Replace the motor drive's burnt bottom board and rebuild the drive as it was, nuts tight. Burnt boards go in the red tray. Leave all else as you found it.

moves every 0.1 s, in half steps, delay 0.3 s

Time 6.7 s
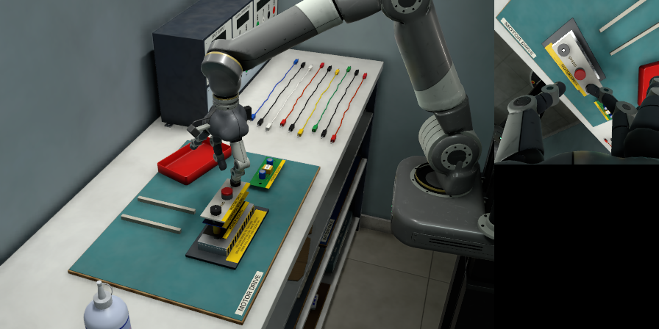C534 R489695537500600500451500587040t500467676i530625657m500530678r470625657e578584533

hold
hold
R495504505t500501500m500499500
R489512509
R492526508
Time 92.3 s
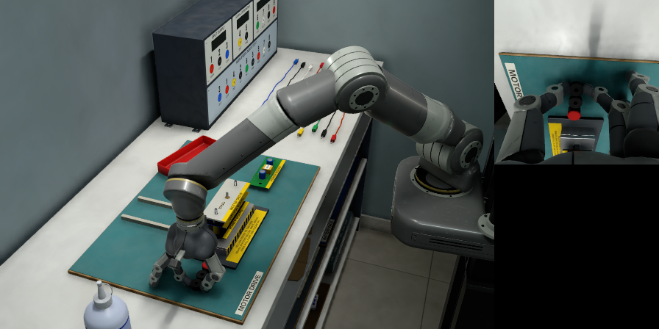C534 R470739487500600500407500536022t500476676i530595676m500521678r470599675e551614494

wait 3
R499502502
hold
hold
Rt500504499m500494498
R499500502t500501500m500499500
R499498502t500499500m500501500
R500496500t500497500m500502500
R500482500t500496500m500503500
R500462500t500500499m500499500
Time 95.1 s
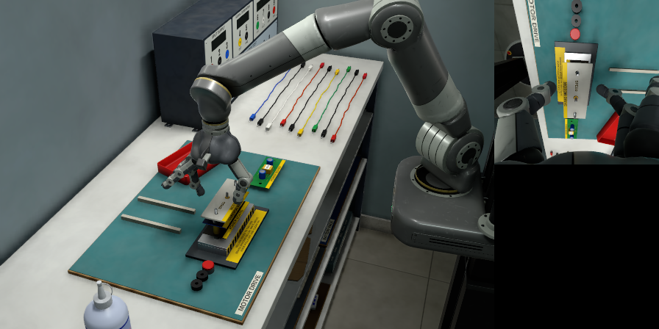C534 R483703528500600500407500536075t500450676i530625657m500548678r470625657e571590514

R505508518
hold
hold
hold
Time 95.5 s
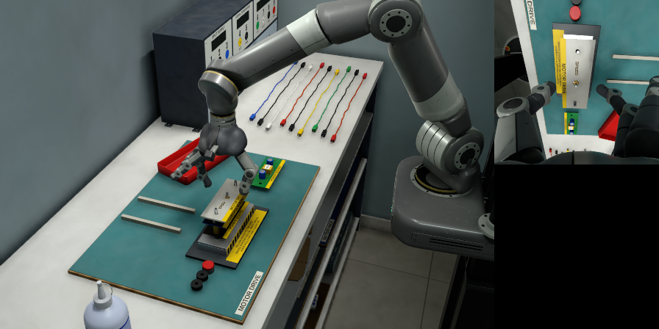C534 R486705537500600500407500536075t500450676i530625657m500548678r470625657e572589518

hold
R500508500
R500520500500502500500
R500532500
R500540500t500504500m500496500
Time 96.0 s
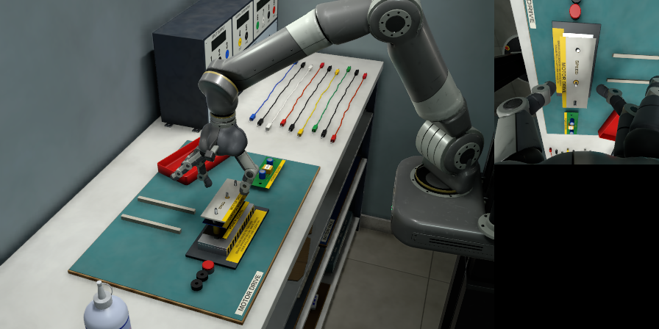C534 R487705537500600500407500536075t500450676i530625657m500548678r470625657e572589518

R500534500500498500500t500505500m500495500
R500524500t500505500m500495500
Rt500505500m500495500
R502504501t500505500m500495500
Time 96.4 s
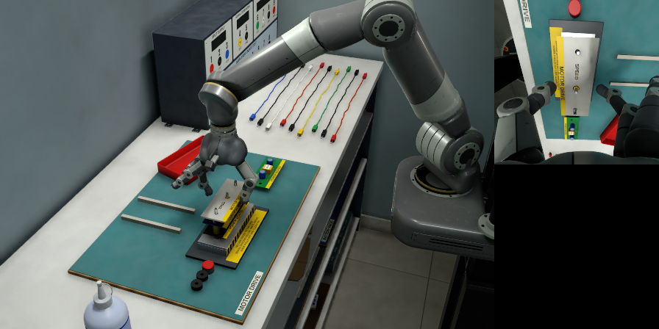C534 R487712537500600500407500537073t500451676i530625657m500547678r470625657e569591518

R500500500t500505500
Rt500502500i500499501m500496499r500499501
Rt500505499i500495504m500491498r500495505
Ri500493506m500490498r500493506
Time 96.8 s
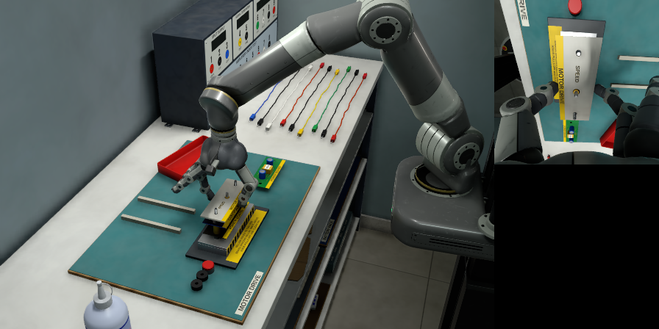C534 R487714537500600500407500536063t500455676i530625657m500542678r470625657e567592518

Rt500507499i500493506m500490498r500493506
Ri500492506r500492506
R500498500i500492506r500492506
R500486500500502500500i500492506r500492506
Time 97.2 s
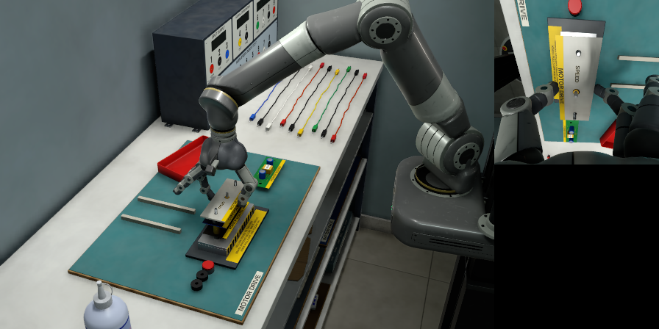C534 R486714537500600500407500536062t500456676i530619662m500541678r470618662e567592518

R500474500i500492505r500492505
R502464501i500492505r500492505
R497458503i500495503r500493504
R476464512i500494503r500493504
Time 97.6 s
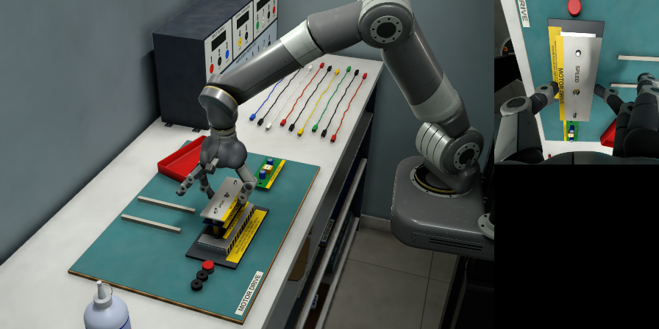C534 R486712537500600500407500537062t500456676i530609669m500541678r470609669e568591518

R455474521
R441486527i500496502r500495502e454528500
R436494530i500496502
R426498534i500496502r500497501
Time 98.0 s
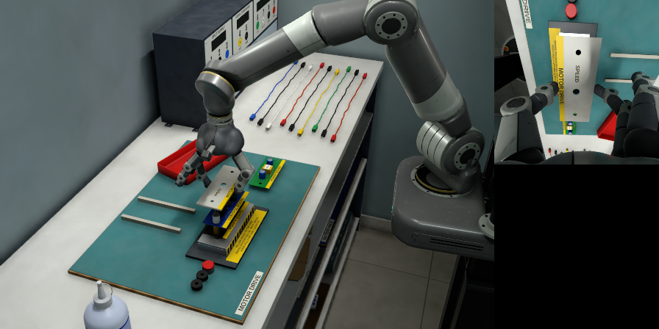C534 R483704539500600500407500537062t500456676i530602673m500541678r470602673e570590519

R417500537r500496501
R412502542
R410504541499498502500i500498501r500498501
R410516541
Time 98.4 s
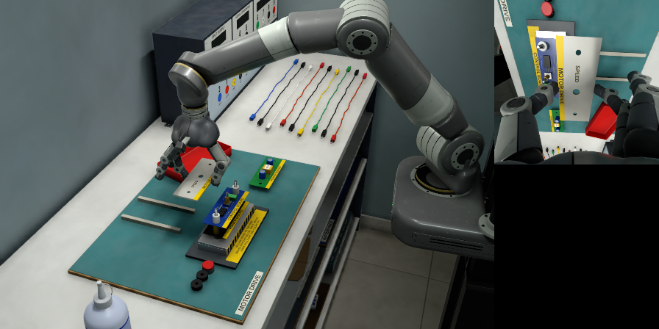C534 R467703546501600500407501537062t500456676i530598675m500541678r470597675e558598520

R417534539
R436562530
R459584520
R478596511
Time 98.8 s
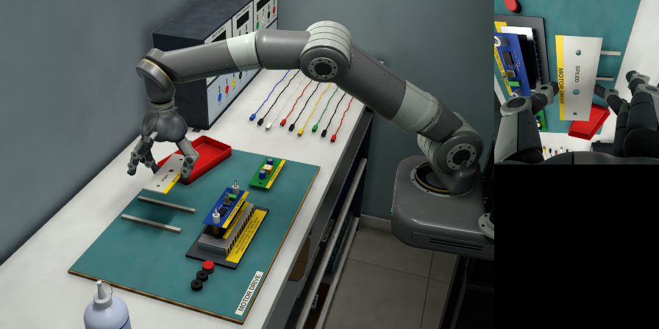C534 R448706555501600500407501536062t500456676i530596676m500541678r470595676e542614526

R493598504
R498588499
R501568498
R502544501e492518492
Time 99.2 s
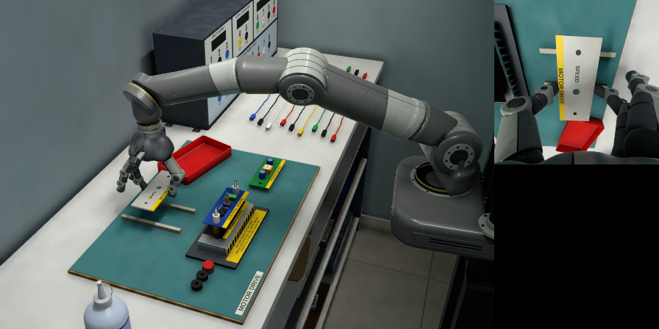C534 R439725558501600500407501536062t500456676i530596676m500541678r470594676e531630532

R502522501
R501508498
R500502500
hold
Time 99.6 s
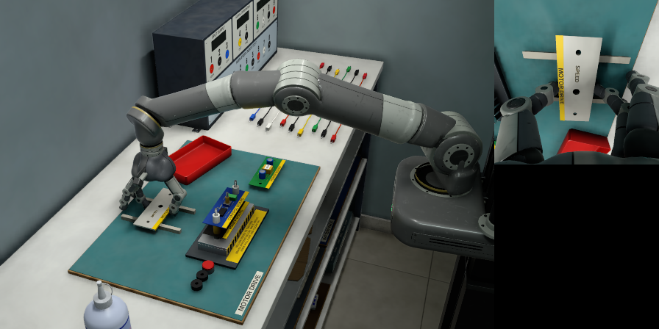C534 R439738558500600500407500536062t500456676i530596676m500541678r470596676e528637531

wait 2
Rt500503500m500495500r500499500
R502498501t500501500m500499500r500499500
Rt500498500m500501500r500500501
R501494498t500497500m500503500r500500501
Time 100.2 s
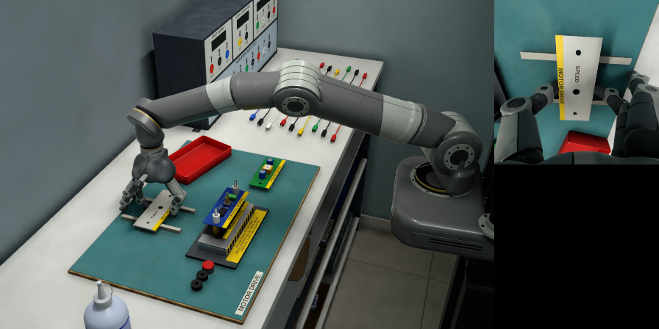C534 R439738558500600500407500536062t500456676i530596676m500541678r470596676e528637531

R501480498t500496500m500504500r500499500
R500460500t500495500i500508496m500505500r500507496
R499434502i500517490r500516491
R502410501i500521487r500517490
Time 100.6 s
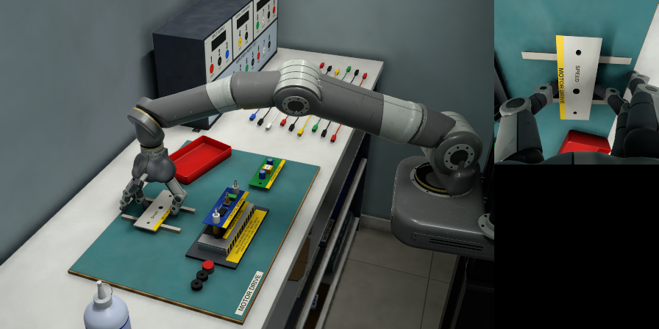C534 R439737558500600500407500536066t500454676i530596676m500543678r470596676e529636531

R508396494i500519487r500516489
R517398484t500504500i500515489m500496500r500516488
R534412468t500512500m500488500
R553432452t500512500m500488500
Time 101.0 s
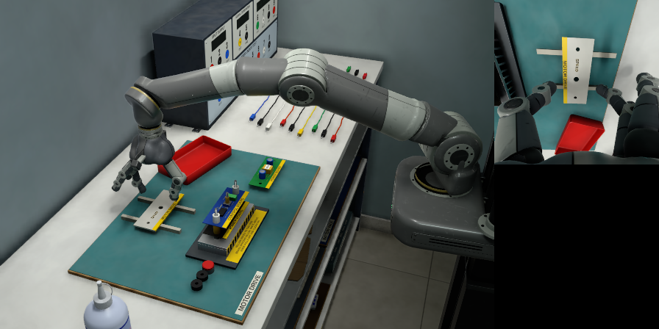C534 R440721558500600500407500536074t500450676i530613666m500547678r470611668e531630531

R569460438t500512500m500488500
R579486431t500512500m500488500
R582500429t500513500m500488500
R579500431t500503499i500501499m500496499r500499501
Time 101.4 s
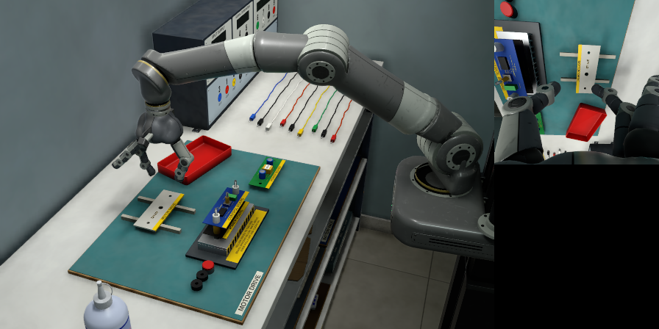C534 R451703548499600500407499536052t500461676i530623658m500536678r470625657e544611524

R569500438t500506498i500498502m500491497r500496504e553458465
R561502446t500501500i500501499m500498500r500499500
R553504452t500505499i500501499m500495499r500499501
R547504459t500506499i500497503m500494499r500495504
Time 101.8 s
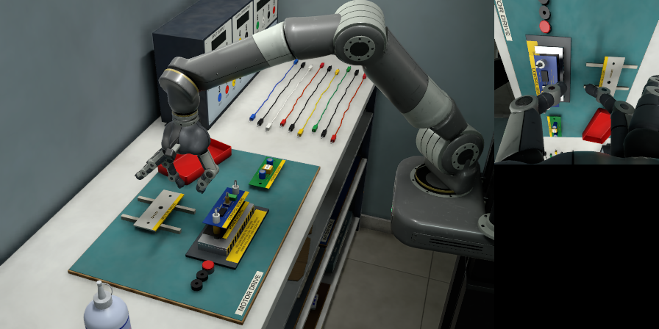C534 R466703535499600500407499536034t500470676i530623659m500526678r470625657e556600517

R538506467t500499500i500503497m500501500r500502498
R528508475t500501500i500502498m500497500r500499500
R514506487t500499501i500504496m500504502r500504496
R505502497
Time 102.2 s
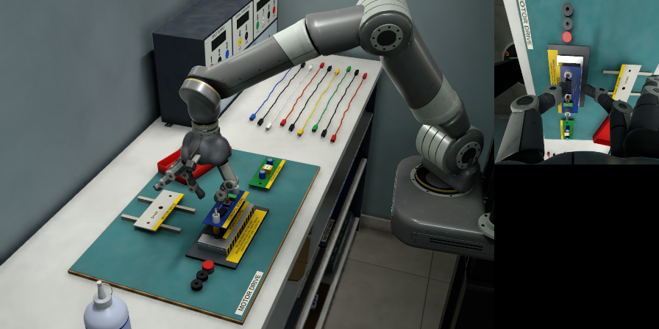C534 R479704524499600500407499536022t500474675i530620661m500520676r470620661e568592512

Rr500503498
hold
hold
R500512500500502500500
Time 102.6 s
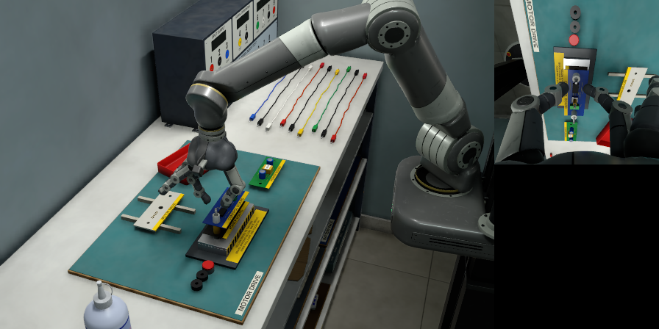C534 R481705522500600500407500536027t500473676i530624657m500523678r470624657e569592512

R500526500
R500538500
R499544502t500504500m500496500
R499540502t500510500m500495500
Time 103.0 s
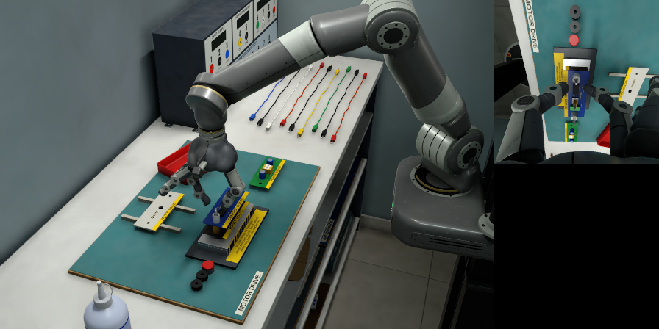C534 R481707522500600500407500537027t500473676i530624657m500524678r470625657e568592512

R500530500500498500500m500495500
R502516499t500505500m500495500
R500506500500500500500t500501500m500499500
Rt500502499i500498502m500495498r500499501
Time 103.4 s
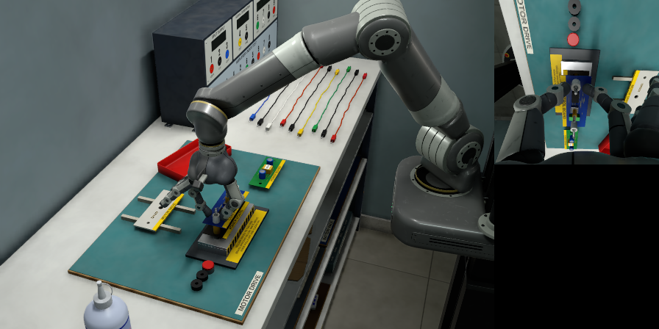C534 R481716522500600500407500536017t500479676i530624657m500520678r470625657e564595511

R500500500t500505498i500494505m500490496r500495504
R500500500t500507497i500493506m500489496r500491507
Rt500507497i500492506r500492506
R500498500t500508497i500492506m500489496r500492506
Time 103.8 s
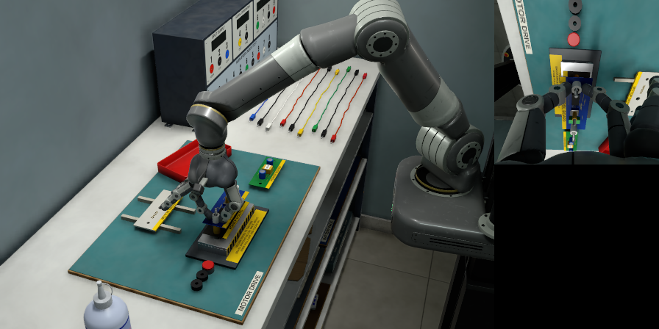C534 R481717522500600500407500536015t500480676i530624658m500518678r470625657e564595511

R500488500i500492506r500492506
R500474500i500492505r500492505
R500464500i500492505r500492505
R500460500i500492505r500492505
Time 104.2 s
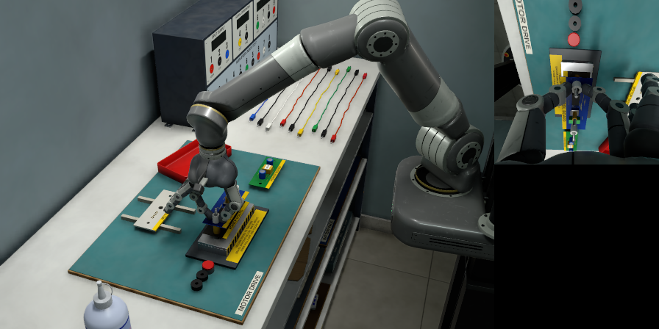C534 R481716522500600500407500536013t500481675i530613666m500517678r470613666e564595511

R500458500i500492505r500492505
R496458499t500507498i500492504r500492505
R481464486i500493503r500494503
R464474473
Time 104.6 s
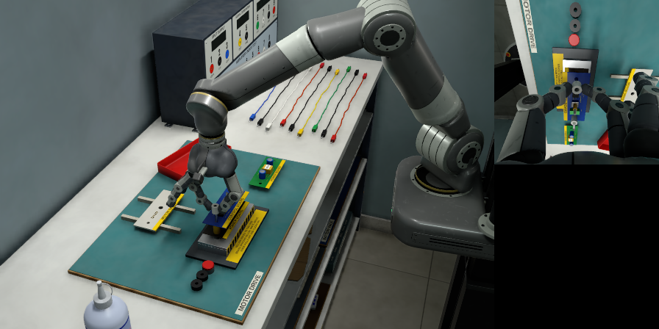C534 R481708522500600500407500536013t500481675i530605671m500517678r470605672e567593512

R452488464i500496502
R447502460r500498501
R443526459
R444552462e447552473
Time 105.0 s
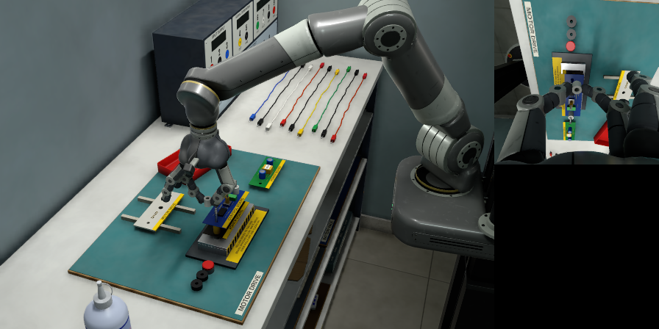C534 R475701518500600500407500536013t500481676i530597675m500517678r470597675e567593511

R460576472e453552475
R478592483
R493600494
R498600499
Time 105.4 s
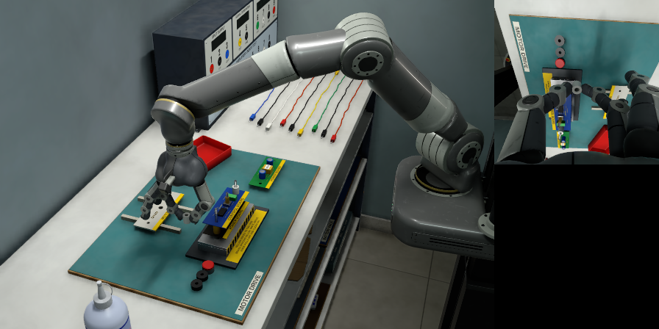C534 R463709509501600500407501536013t500481676i530594676m500517678r470596676e556603506

R500586500
R501566502
R503542503
R501522502
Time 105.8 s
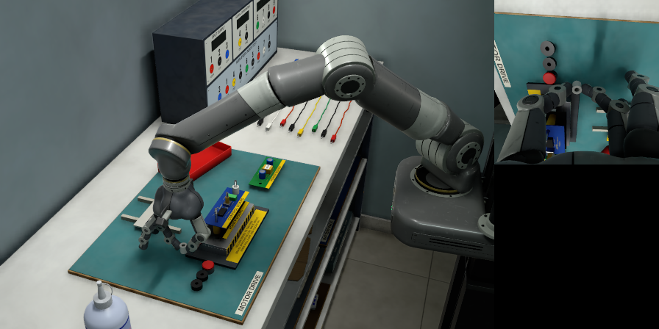C534 R461731508501600500407501536013t500481676i530594676m500517678r470596676e548613503

R500510500
hold
hold
hold
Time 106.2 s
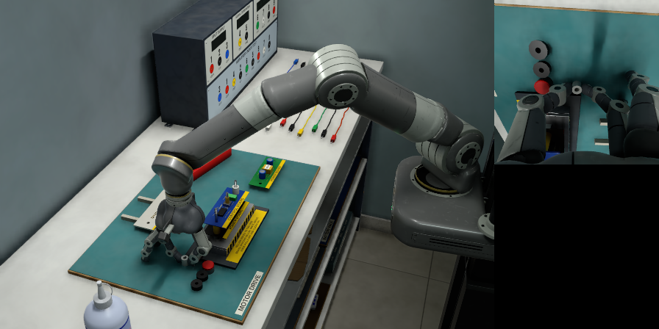C534 R461739508501600500407500536013t500481676i530594676m500517678r470596676e545617503

hold
R502500501t500504499m500494498
R500498500t500499500m500499500
R500498500t500498500m500501500
R500496500t500497500m500503500
R500480500t500496500m500504500
R500460500t500495500i500509496m500505500r500508496
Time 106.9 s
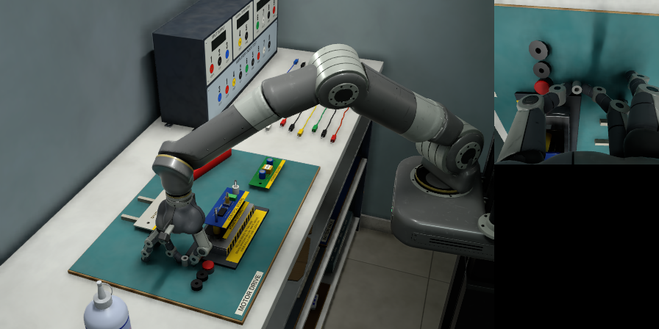C534 R461739508500600500407500536015t500480676i530594676m500518678r470596676e545617503

R500434500i500519490r500517490
R501410502i500523486m500502500r500521487
R506398508i500519487r500519487
R512398516i500511491r500513490
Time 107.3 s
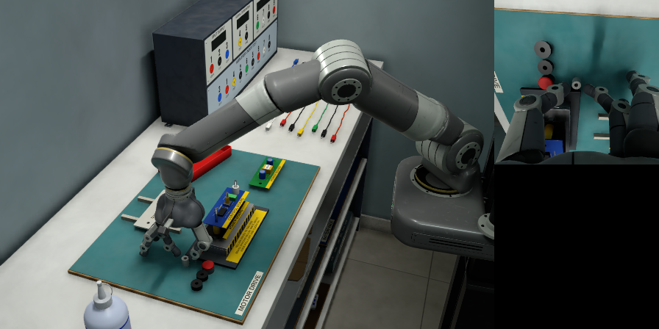C534 R462732508500600500407500536024t500476676i530599675m500523678r470599675e546615503

R525410536i500507494r500508493
R538430556i500504497e544454521
R552460573i500503497
R560486583i500504496
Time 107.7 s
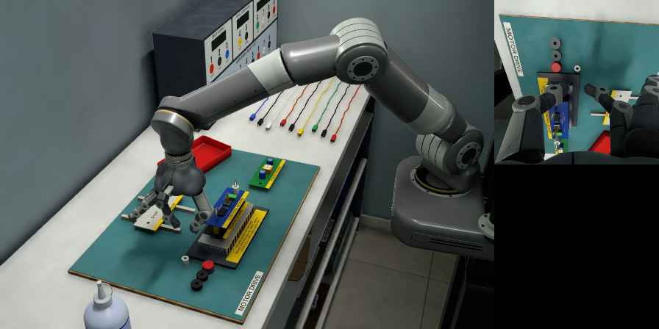C534 R463710511500600500407500536027t500474676i530620661m500524678r470621660e554605506

R563498588r500501499
R561498587
R554498575
R545500562
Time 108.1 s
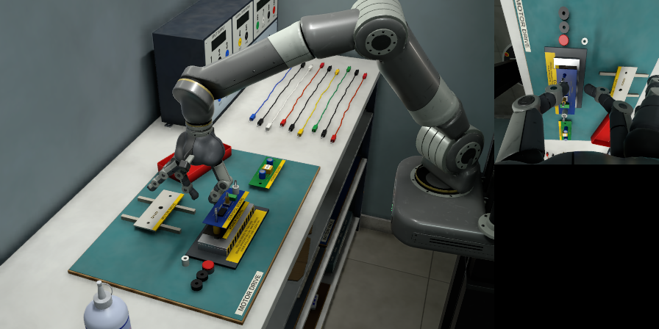C534 R475703527500600500407500536027t500474676i530623658m500524678r470624657e564595512

R538502556
R537504552
R530506542
R523510529
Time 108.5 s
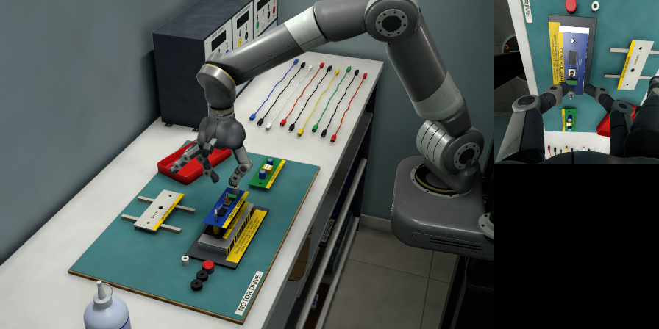C534 R487703545500600500407500536027t500474676i530624657m500524678r470625657e572588521

R510506515
R503502505
R500500500
hold
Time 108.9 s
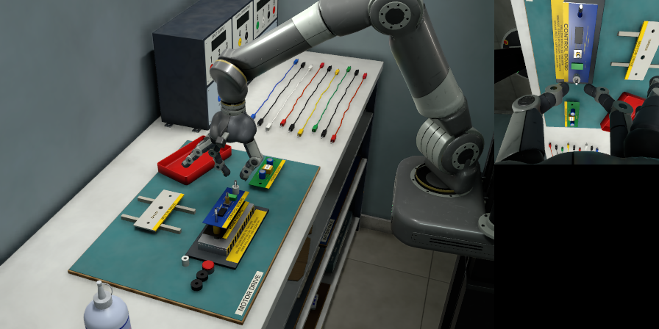C534 R492705552500600500407500536027t500474676i530625657m500524678r470625657e574587523

hold
hold
R500512500
R500526500
R500538500
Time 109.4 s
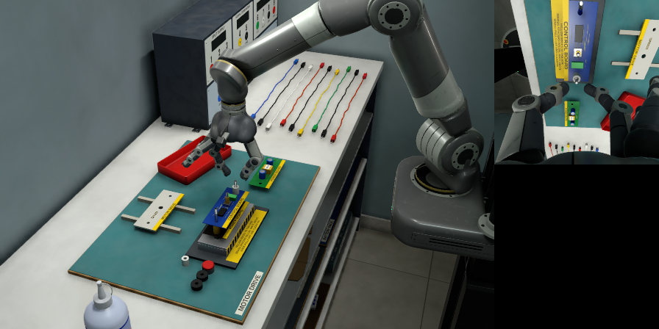C534 R492705552500600500407500536027t500474676i530625657m500524678r470625657e574587523

R500544500t500504500m500496500
R502540501t500505500m500495500
R500530500t500505500m500495500
R500516500t500505500m500495500
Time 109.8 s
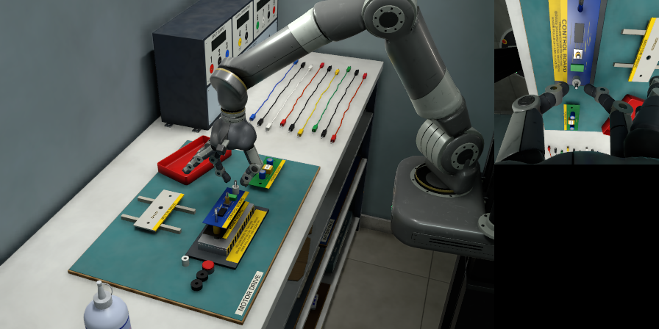C534 R492712552501600500407501536026t500474676i530625657m500523678r470625657e570589523

Rt500505500m500495500
Rt500501499m500497499r500500501
Rt500504498i500496503m500493497r500497503
Rt500506497i500493506m500489495r500493506
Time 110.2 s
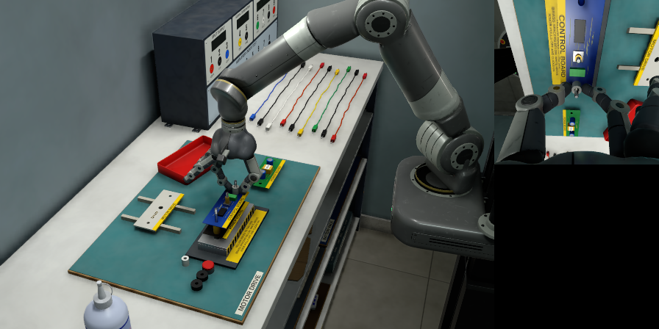C534 R492717552501600500407500536016t500479676i530625657m500519678r470625657e567591523

Rt500507497i500492506r500493506
R500498500t500507498i500492506m500489496r500492506
R500488500i500492506r500492506e506498493
R500476500i500492505r500492506
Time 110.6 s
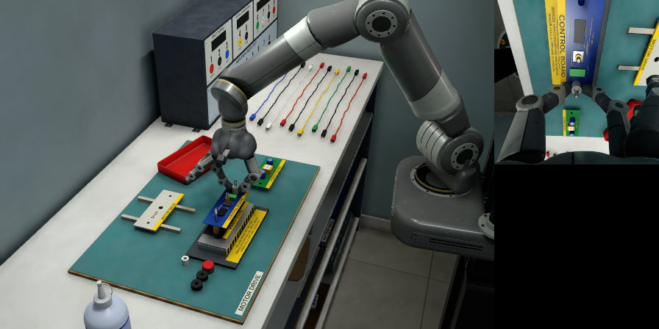C534 R492716552500600500407500536013t500480675i530619662m500517678r470619661e568591523

R500464500i500492505r500492505
R499458502i500492505r500492505
R500458500i500492504r500492505
R499460496i500492504r500492505
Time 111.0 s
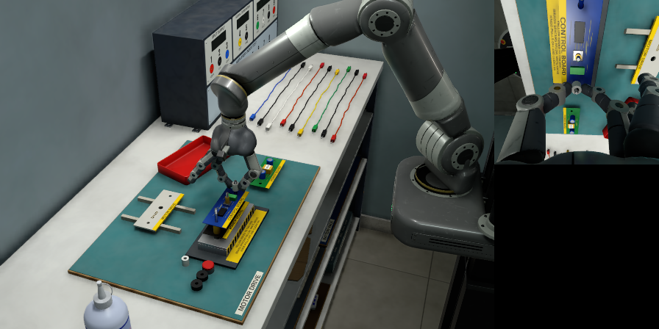C534 R492713552500600500407500536013t500480675i530610668m500517678r470612667e569590522

R486466477i500493504r500492504
R472474459
R463486446i500496503
R458494441i500496502r500496501
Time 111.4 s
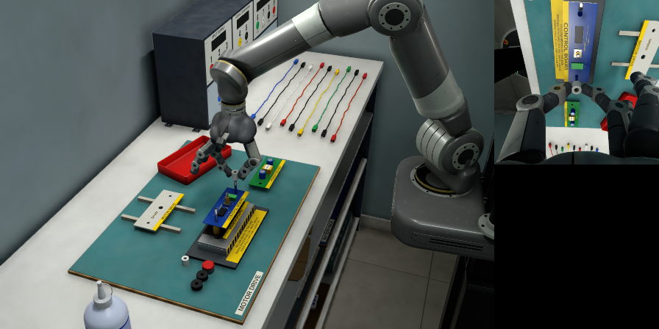C534 R492704551500600500407500536013t500480676i530601673m500517678r470602673e574587523

R454500433
R449500423
R444500418
R443500414e465530461
